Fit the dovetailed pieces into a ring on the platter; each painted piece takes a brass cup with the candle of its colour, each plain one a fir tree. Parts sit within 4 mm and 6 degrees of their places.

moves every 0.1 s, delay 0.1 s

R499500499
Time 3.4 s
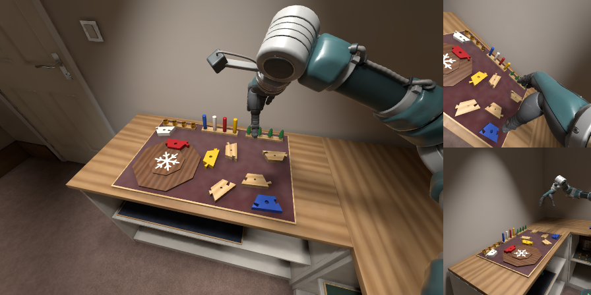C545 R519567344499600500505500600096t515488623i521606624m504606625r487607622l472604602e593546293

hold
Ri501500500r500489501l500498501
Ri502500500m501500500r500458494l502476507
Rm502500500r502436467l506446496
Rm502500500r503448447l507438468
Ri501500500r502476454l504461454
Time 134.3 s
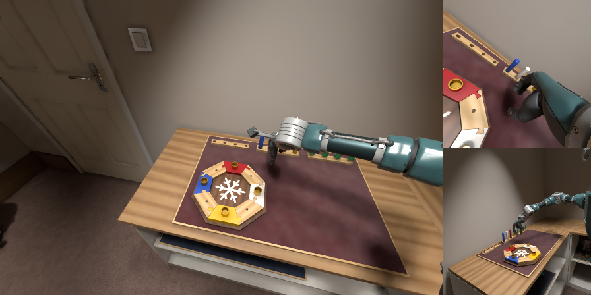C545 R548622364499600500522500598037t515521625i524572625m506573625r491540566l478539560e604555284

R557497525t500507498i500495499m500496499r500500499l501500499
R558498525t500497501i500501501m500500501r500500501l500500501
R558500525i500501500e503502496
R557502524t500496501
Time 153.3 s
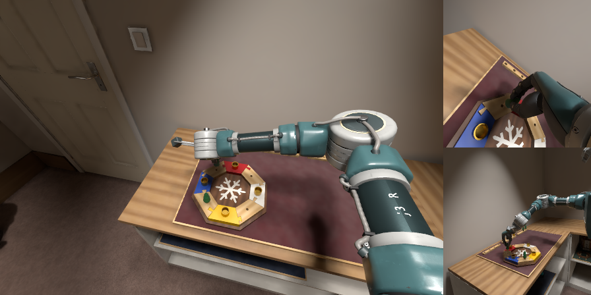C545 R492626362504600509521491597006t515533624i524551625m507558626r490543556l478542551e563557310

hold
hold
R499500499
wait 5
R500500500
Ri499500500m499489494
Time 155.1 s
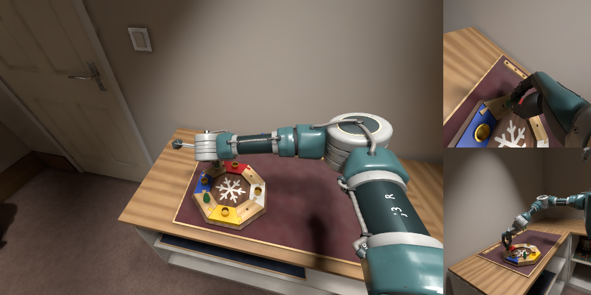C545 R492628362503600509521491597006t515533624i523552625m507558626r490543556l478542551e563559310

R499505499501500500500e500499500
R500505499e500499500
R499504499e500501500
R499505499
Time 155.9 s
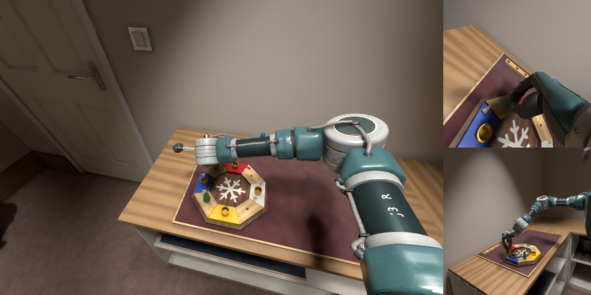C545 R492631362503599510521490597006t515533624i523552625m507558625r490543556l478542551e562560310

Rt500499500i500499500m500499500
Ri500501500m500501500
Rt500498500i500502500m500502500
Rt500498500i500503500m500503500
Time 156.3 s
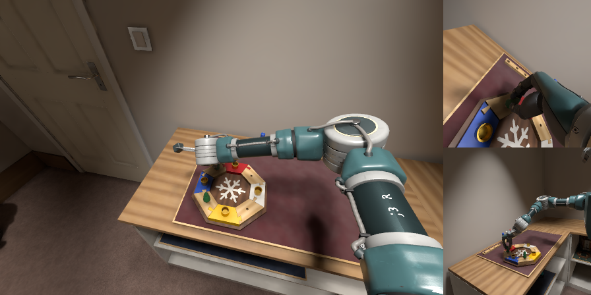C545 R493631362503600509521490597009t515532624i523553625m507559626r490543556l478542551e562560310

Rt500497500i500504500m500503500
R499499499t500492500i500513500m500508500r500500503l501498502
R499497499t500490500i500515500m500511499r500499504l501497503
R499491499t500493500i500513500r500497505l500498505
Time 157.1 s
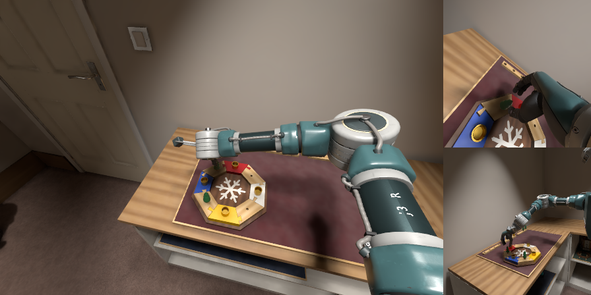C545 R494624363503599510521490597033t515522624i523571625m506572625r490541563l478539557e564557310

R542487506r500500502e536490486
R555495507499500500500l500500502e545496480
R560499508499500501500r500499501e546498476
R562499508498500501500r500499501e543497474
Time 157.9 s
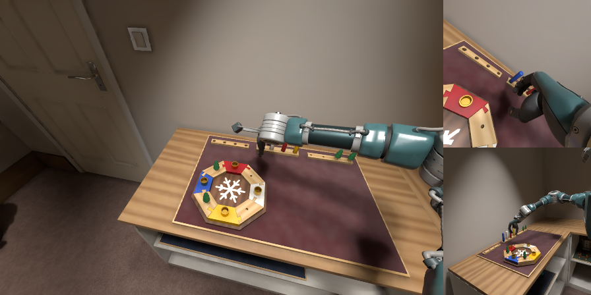C545 R539619369502600506521494598033t515523624i523571625m506571625r490540566l479539559e595551292

R562499508498500500500e525499473
R562499508e521498475
R562498509499500500500e518500477
R563500508e514504482
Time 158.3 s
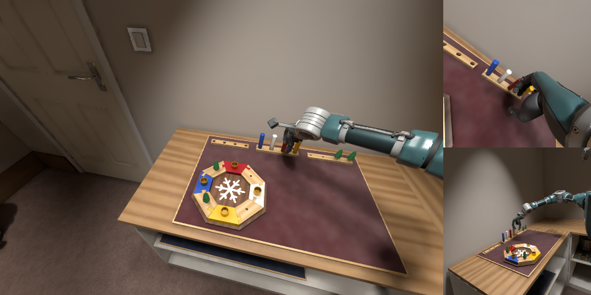C545 R566619373502600504521496598033t515523624i523571625m506571625r490540566l479539559e606552281

R563499508499500501500e511504485
R562499508e508503488
R562499508499500500500
R562500508499500500500
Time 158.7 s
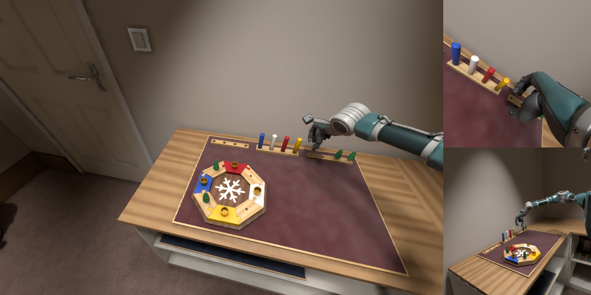C545 R593619378500600503521497598033t515523624i523571625m506571625r490540566l479539559e611553274

R561502508499500500500
R556507507499500500500
R548515506
R536519504
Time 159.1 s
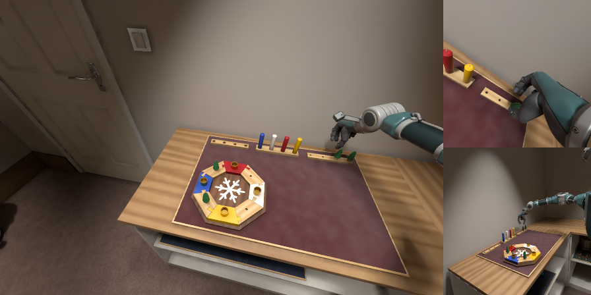C545 R618622381499600501521500598033t515523624i523571625m506571625r490540566l479539559e610557274

R525519502
R513515501500500500500
R505510500
R500504499
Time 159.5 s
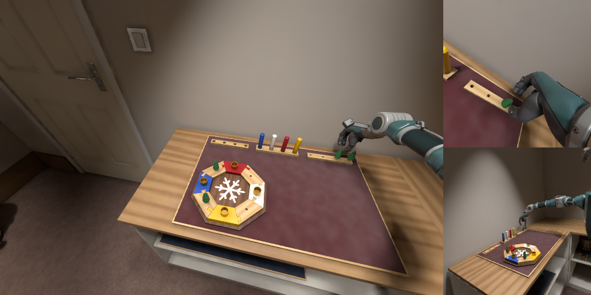C545 R628629382499600500521500598033t515523624i523571625m506571625r490540566l479539559e607563278

hold
R499499498
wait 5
R498498498
hold
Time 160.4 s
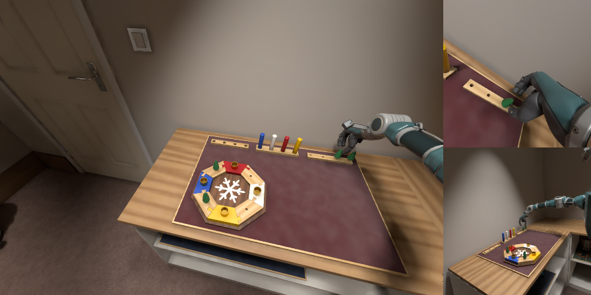C545 R628630383499600500521500598033t515523624i523571625m506571625r490540566l479539559e607564279

R498498498
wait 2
R498503498500501499500t500502500i501499500m500498500
R498508498t500505500i501496500m500496500e497502504
R498511498m500496500
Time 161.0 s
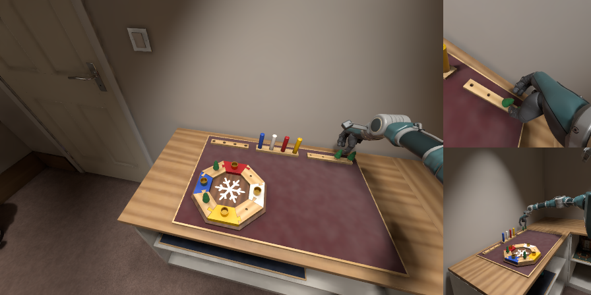C545 R628631382500600500522500598032t515523624i524570625m506570625r490540566l479539559e607564279

R498510499t500504500i500496500m500496500
R498508498t500504500i500496500m500495500
R498505498t500504500i500496500
Rt500504500i500496500m500495500
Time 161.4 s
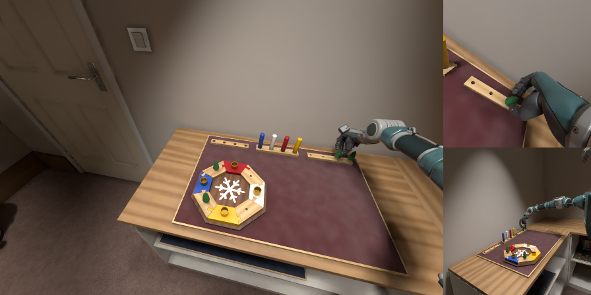C545 R628635382500600500522500598022t515528624i524566625m506566625r490540566l479539559e606565280

Rt500504500i500496500m500495500
Rt500504500i500496500m500495500
Rt500504500i500496500m500495500
Rt500499500i500496500m499500500
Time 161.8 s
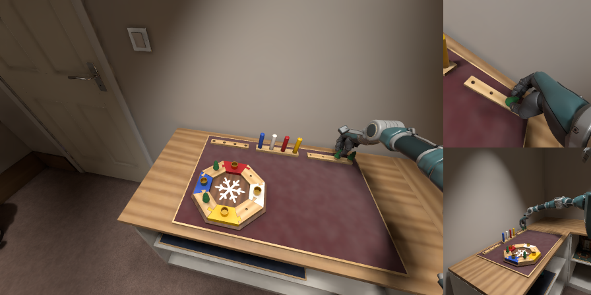C545 R628636382500600500522500598012t515533624i524560625m506560625r490540566l479539559e606565280

Ri500496500
Ri500495500m500500499
Ri499495500
Ri499495500
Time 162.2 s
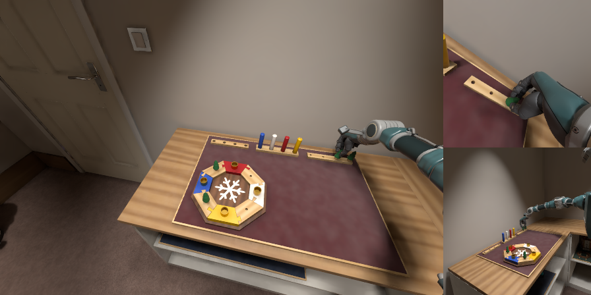C545 R628636382500600500522500598011t515532624i524555625m506560625r490540566l479539559e606565280

Rt500502500i499499500
Rt500507498i499498499m500498499r500500498l500500499
Ri500499499r500500497l501500497
Rm500497499
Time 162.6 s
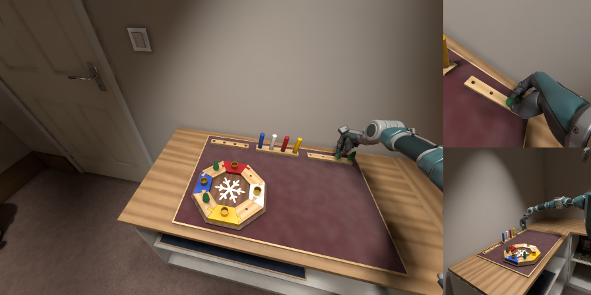C545 R628636382500600500522500598008t515533624i523553625m506560625r490540565l478539559e606565280

Ri500498499m500496499r500500497
Rt500506499m500495498r500500497l500500498
R499499498l500500498
Rm499494498r500500497l501501498
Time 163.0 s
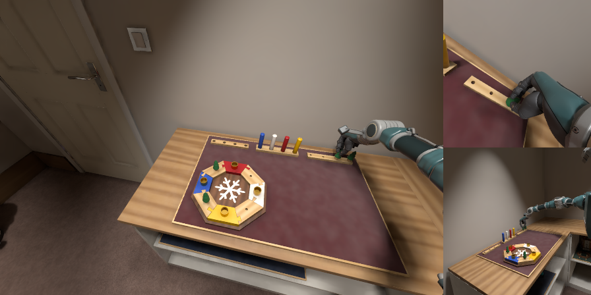C545 R628636382500600500522500598007t515534624i524552625m507560625r490540562l479539556e606565280

Rr500500497l501501498
hold
Rr500501498l500501498
hold
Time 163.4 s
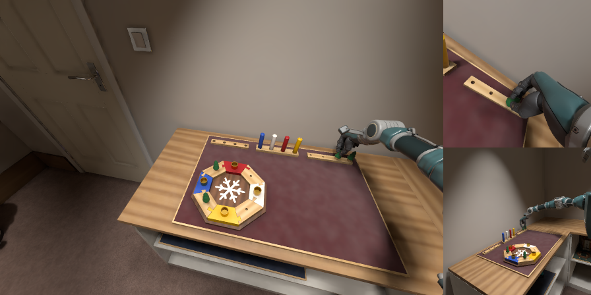C545 R628636382500600500522500598006t515535624i523552625m506560625r491540559l479540553e606565280

R498496498
R497488498r499501499l500501499
R493477495500501500500
R484466490500502500500
R471465483501503500500t500505499m500494498r500502499
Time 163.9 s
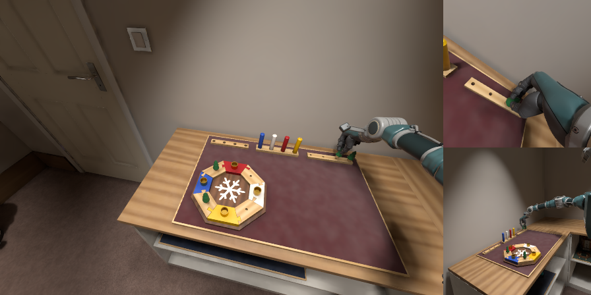C545 R627631382500600500522500597006t515535624i523552624m506560625r490541557l479541552e608563278

R458473476501505499500t500506498m500494497
R448485470501506499500t500507498i499498500m500493497e514485474
R443493468501506500500t500508498e510489480
R441498467501506500500t500509497i499497499m500492496
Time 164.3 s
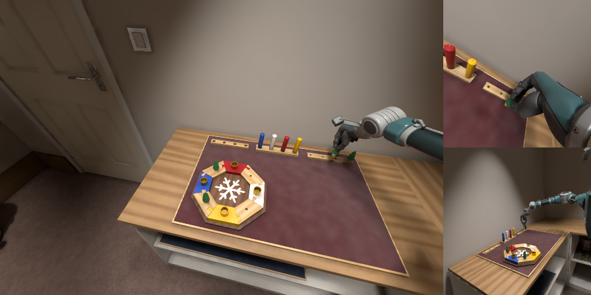C545 R612621373501600502529498596005t516535624i523552625m506559625r490543556l479542551e615555267

R441500466501507500500t500510497
R441500466501507500500i500497499m500491496l500500499
R441500466501506499500
R441500467500506499500e495498511
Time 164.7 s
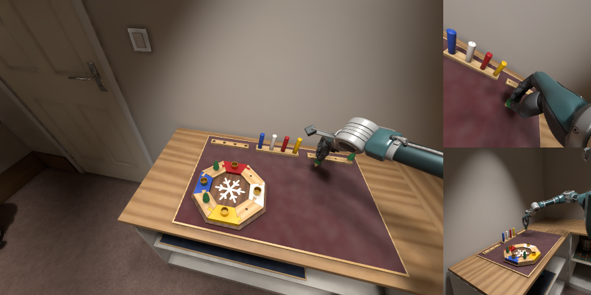C545 R591620361502600504536496593005t516535624i523551625m506559625r490543556l479542551e617554262

R441500467500506500500e491496518
R441500467500506500500e486498525
R441501467501507499500e483500531
R441501467501507499500e477502537
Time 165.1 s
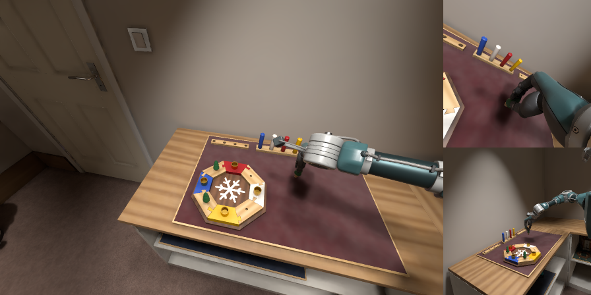C545 R564620345504600505546494589004t516535624i523550625m506559625r490543556l478542551e614553269

R441501467500506499500e470501542
R442501467500506499500e463502545
R444500468500506499500e457506545
R449503471500506499500e453508542
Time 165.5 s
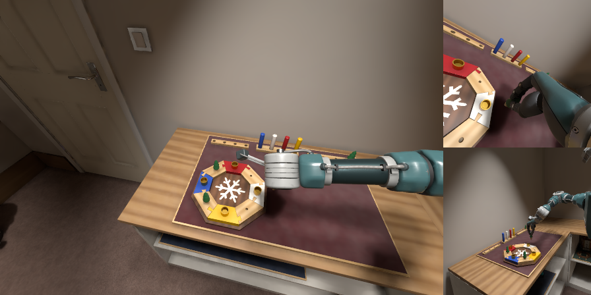C545 R543620333505600506553492585004t516535624i523550625m506559625r490543556l478542551e601553286

R456508475500505499500e454503536
R467512481500503500500e460497526
R479514487500502500500e471494517
R489510493t499510497i500499500m499490496r500500499e483494509
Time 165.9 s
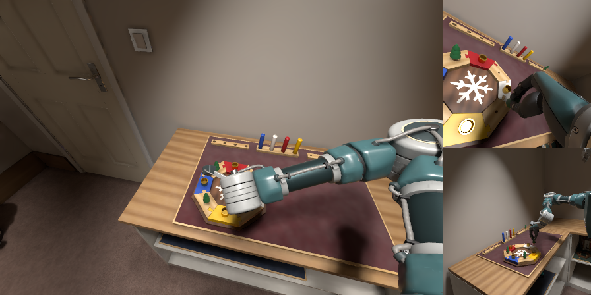C545 R522623321507599507559490580004t516535624i523550625m506559625r490543556l478542551e583555301

R496507497e491496504
R499504499e498500500
Rt499508498i499500500m500491496
Rt498507498i500501500m500493497
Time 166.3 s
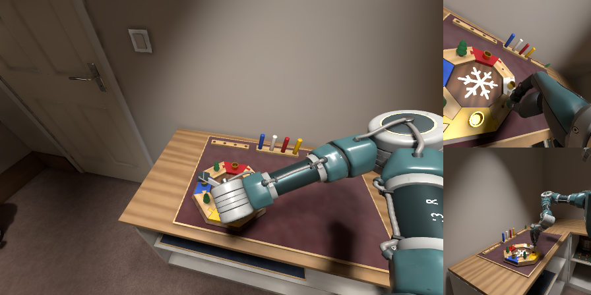C545 R520627320507599507560490579004t516535624i524550625m506559625r490543556l478542550e578553304

Rl500500501
hold
hold
Rt499505498i499499499m500494497r500500501
